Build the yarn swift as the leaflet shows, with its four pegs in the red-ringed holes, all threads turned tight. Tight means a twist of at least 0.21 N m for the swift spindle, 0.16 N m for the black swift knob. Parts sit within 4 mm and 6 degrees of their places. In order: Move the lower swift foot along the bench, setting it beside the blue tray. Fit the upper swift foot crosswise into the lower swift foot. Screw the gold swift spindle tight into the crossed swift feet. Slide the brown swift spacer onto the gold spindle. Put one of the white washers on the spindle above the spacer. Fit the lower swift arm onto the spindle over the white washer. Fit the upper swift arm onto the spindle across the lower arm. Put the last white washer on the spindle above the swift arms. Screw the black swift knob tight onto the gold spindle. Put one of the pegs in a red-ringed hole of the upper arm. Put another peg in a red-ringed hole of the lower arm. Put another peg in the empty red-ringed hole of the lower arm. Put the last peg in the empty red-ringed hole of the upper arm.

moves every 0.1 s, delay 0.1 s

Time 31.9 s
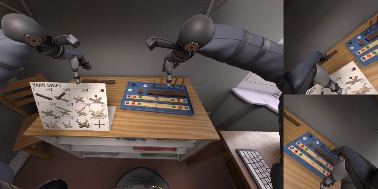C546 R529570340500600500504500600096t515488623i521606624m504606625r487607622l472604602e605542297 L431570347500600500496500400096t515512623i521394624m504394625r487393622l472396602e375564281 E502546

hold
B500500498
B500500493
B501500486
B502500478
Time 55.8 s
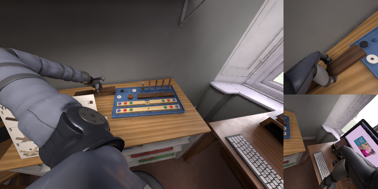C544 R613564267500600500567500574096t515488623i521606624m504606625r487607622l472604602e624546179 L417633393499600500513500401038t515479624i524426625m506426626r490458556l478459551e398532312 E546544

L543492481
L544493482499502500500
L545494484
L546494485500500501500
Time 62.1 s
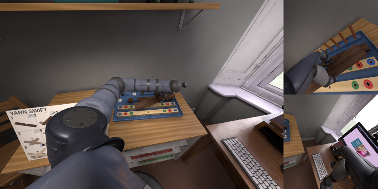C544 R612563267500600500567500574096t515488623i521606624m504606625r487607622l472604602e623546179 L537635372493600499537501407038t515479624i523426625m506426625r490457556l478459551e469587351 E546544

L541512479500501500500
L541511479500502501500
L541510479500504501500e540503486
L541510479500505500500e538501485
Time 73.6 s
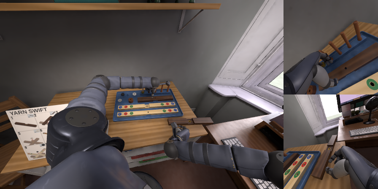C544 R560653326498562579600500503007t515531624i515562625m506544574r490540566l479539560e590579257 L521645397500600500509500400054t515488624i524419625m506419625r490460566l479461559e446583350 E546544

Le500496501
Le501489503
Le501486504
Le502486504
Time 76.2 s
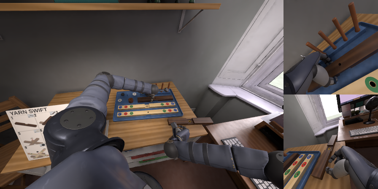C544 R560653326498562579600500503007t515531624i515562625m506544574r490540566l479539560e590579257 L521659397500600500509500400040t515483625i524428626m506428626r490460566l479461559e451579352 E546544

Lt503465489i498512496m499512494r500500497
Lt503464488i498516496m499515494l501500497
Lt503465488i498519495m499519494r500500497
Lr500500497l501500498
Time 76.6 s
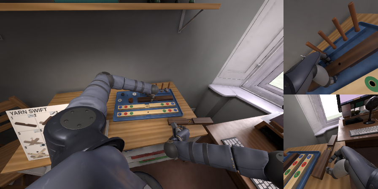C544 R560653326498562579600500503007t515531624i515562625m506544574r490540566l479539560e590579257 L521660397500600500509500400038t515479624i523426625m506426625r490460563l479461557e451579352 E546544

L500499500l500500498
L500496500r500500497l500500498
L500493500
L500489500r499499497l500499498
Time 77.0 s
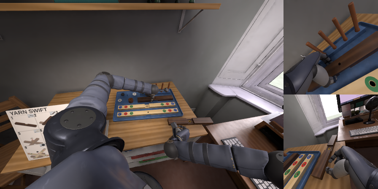C544 R560653326498562579600500503007t515531624i515562625m506544574r490540566l479539560e590579257 L521659397500600500509500400038t515480624i523427625m506427625r491460560l479461555e451579352 E546544

L500485500e496491501
L500482500e495490501
L500482499r500499499l500499498e496492501
L500486499
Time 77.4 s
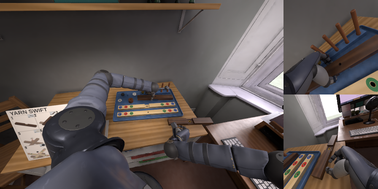C544 R560653326498562579600500503007t515531624i515562625m506544574r490540566l479539560e590579257 L521654397500600500509500400038t515480624i523427625m506427625r490459558l479460553e450577352 E546544

L500490500
Lr500499499
hold
hold
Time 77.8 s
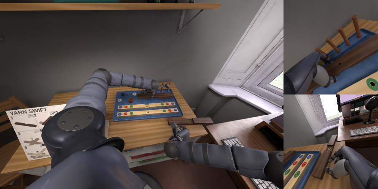C544 R560653326498562579600500503007t515531624i515562625m506544574r490540566l479539560e590579257 L521650397500600500509500400038t515480624i523427625m506427625r490458557l478459551e449575352 E546544

hold
hold
L500495499
L501491499500501499500
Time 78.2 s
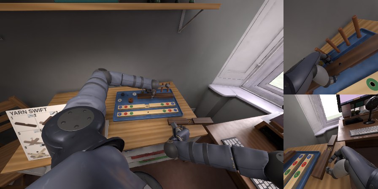C544 R560653326498562579600500503007t515531624i515562625m506544574r490540566l479539560e590579257 L521650397500600500509500400038t515480624i523427625m506427625r490458556l478459551e449575352 E546544

L504486497500503499500
L508484494500505499500
L513485491500509499500
L516488488500512500500
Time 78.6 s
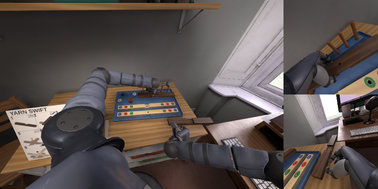C544 R560653326498562579600500503007t515531624i515562625m506544574r490540566l479539560e590579257 L523645395501600500505500400038t515480624i523427625m506427625r490458556l478459551e448573352 E546544

L520491486500514500500
L522494485500515499500
L523496484500516499500e505498501
L524497483500516499500e508496502
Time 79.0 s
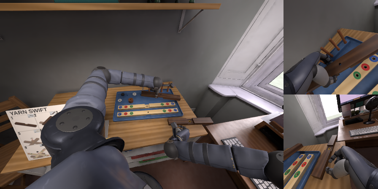C544 R560653326498562579600500503007t515531624i515562625m506544574r490540566l479539560e590579257 L531641390501600500485500401038t515480624i523427625m506427625r490458556l478459551e449573353 E546544

L524498483500516499500
L523499484500517499500
L523499484500517499500
L523499484499516499500
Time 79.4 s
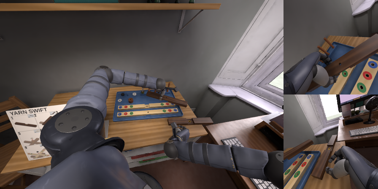C544 R560653326498562579600500503007t515531624i515562625m506544574r490540566l479539560e590579257 L541641383501600500461500408038t515480624i523427625m506427625r490458556l478459551e452572353 E546544

L523499484499516499500
L523499484499516499500
L523500484500516499500
L523500484500516499500
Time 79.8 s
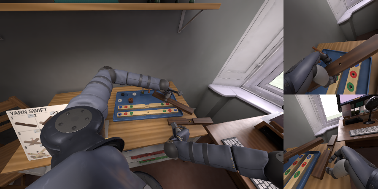C544 R560653326498562579600500503007t515531624i515562625m506544574r490540566l479539560e590579257 L552641376502600498440500420038t515480624i523427625m506427625r490458556l478459551e457573354 E546544

L523501484499516499500e513499501
L523501484499516499500e515498501
L523500484499517499500t502465488r500499500l500499500e517498501
L524500484499517499500
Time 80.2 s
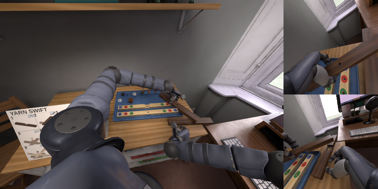C544 R560653326498562579600500503007t515531624i515562625m506544574r490540566l479539560e590579257 L562642369502600497422500437038t515480624i523427625m506427625r490458556l478459551e463573354 E546544

L523501484500516499500
L523502484500516499500
L523503484499516499500
L524503484499516499500
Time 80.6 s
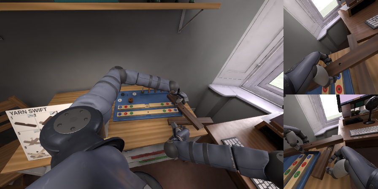C544 R560652326498562579600500503007t515531624i515562625m506544574r490540566l479539560e590579257 L572642362502600496409500458038t514480624i523427625m506427625r490457556l478458551e471573354 E546544

L523504484499516499500
L523505484499516500500
L521507486499514500500e522505494
L518510487500513499500e521506494
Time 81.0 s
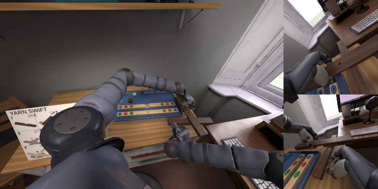C544 R560652326498562579600500503007t515531624i515562625m506544574r490540566l479539560e590579257 L582644355501600494402500481038t514480624i523427625m506427625r490457556l478458551e480575352 E546544

L513514490500510499500
L509516493500507500500
L505512497
L502508499500501500500
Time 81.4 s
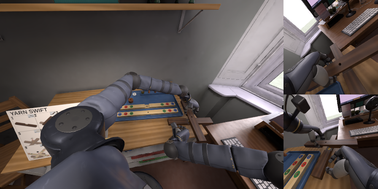C544 R560653326498562579600500503007t515531624i515562625m506544574r490540566l479539560e590579257 L588651351500600494400500497038t514480624i523427625m506427625r490457556l478458551e488579350 E546544

L500504500
hold
hold
hold
hold
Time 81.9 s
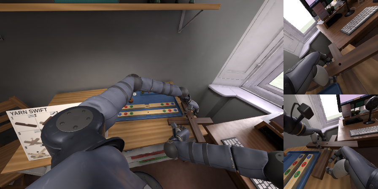C544 R560653326498562579600500503007t515531624i515562625m506544574r490540566l479539560e590579257 L589653351500600494400500497038t514480624i523427625m506427625r490457556l478458551e489581349 E546544

hold
L500500499499500500500
L500500499499499499500
L500501499
hold
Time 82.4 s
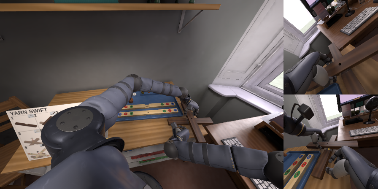C544 R560653326498562579600500503007t515531624i515562625m506544574r490540566l479539560e590579257 L589653351501600494400501497038t514480624i523427625m506427625r490457556l478458551e489581349 E546544

L499501499499499500500
L500504499
L500507500
L500508500
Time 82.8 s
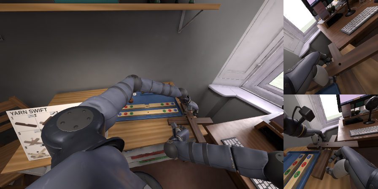C544 R560653326498562579600500503007t515531624i515562625m506544574r490540566l479539560e590579257 L589655350501600493400501496038t514480624i523427625m506427625r490457556l478458551e489582349 E546544

L500508499
L500508499
L500508500
L500507499t505465488m500519493
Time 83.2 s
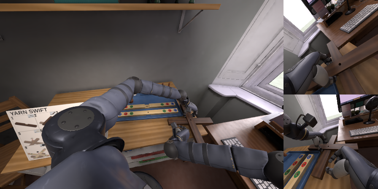C544 R560653326498562579600500503007t515531624i515562625m506544574r490540566l479539560e590579257 L589659350501600493400501496038t514480624i523427625m506427625r490457556l478458551e489584348 E546544

L500504500
hold
hold
L500499499
hold
